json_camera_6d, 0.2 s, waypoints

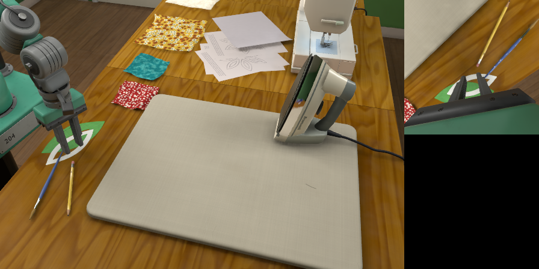R -341 27 1006, 0 74 67, -66 50 -55, 29. Camera 730, 0 -74 -67
{"arm": {"position": [-0.341, 0.027, 1.006], "rotation": [0.748, 0.444, -0.493, -0.664, 0.502, -0.554], "gripper": 0.029}}

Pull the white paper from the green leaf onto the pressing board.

{"arm": {"position": [-0.341, 0.030, 1.010], "rotation": [0.748, 0.449, -0.489, -0.664, 0.498, -0.558], "gripper": 0.029}}
